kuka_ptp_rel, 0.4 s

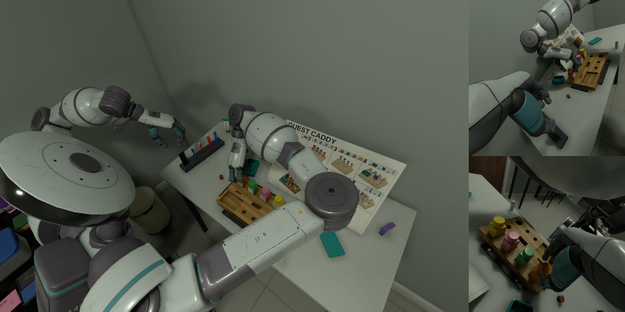R joints 134 30 -94 102 129 -107 -120, 592 -60 913, 0 2 -100, -96 -28 -1, 36, tips 22 30 153, 33 86 155, 9 86 154. L joints 152 78 -83 143 99 -73 34, 482 203 1053, 0 0 -100, -81 58 0, 38, tips 22 -29 153, 33 -87 155, 9 -87 155. Torso joints 279. Camera 221 -454 1634, 45 50 -74, 63 -76 -13

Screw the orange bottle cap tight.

R: PTP_REL {A1 4.17, A2 -1.91, A3 -5.61, A4 0.71, A5 -0.86, A6 0.07, A7 -9.71}
R: GRIP(35.6)
L: PTP_REL {A1 -1.28, A2 -0.07, A3 0.58, A4 0.04, A5 -0.54, A6 0.10, A7 0.05}
L: GRIP(37.6)
SET_torso({t1 3.0})
